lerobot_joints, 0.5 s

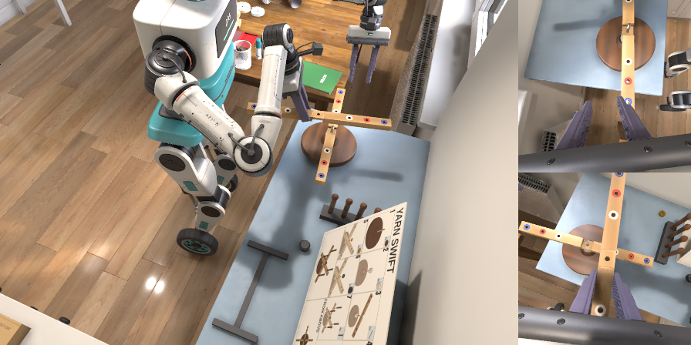R joints 72 31 -58 130 -111 116 80, 405 -116 1033, 37 2 -93, 7 -100 1, 29. L joints 73 35 -60 79 -94 90 -43, 559 149 975, 5 -36 -93, -99 -12 -1, 48. Torso joints 385. Base. Camera 437 -902 1810, -12 57 -81, 98 22 1
{"right_j1.pos": 72.1, "right_j2.pos": 31.4, "right_j3.pos": -57.5, "right_j4.pos": 130.1, "right_j5.pos": -111.4, "right_j6.pos": 115.8, "right_j7.pos": 79.8, "right_grip.pos": 23, "left_j1.pos": 72.6, "left_j2.pos": 34.9, "left_j3.pos": -60.2, "left_j4.pos": 79.0, "left_j5.pos": -93.7, "left_j6.pos": 90.5, "left_j7.pos": -43.3, "left_grip.pos": 37, "t1.pos": 385.1, "forward.pos": 0.0, "left.pos": 0.0, "turn_left.pos": 0.0}

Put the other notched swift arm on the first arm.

{"right_j1.pos": 85.4, "right_j2.pos": 22.1, "right_j3.pos": -81.1, "right_j4.pos": 113.3, "right_j5.pos": -113.1, "right_j6.pos": 99.4, "right_j7.pos": 91.6, "right_grip.pos": 0, "left_j1.pos": 72.8, "left_j2.pos": 34.9, "left_j3.pos": -60.1, "left_j4.pos": 79.1, "left_j5.pos": -93.6, "left_j6.pos": 90.7, "left_j7.pos": -43.2, "left_grip.pos": 37, "t1.pos": 382.7, "forward.pos": -0.1, "left.pos": 0.0, "turn_left.pos": 0.0}
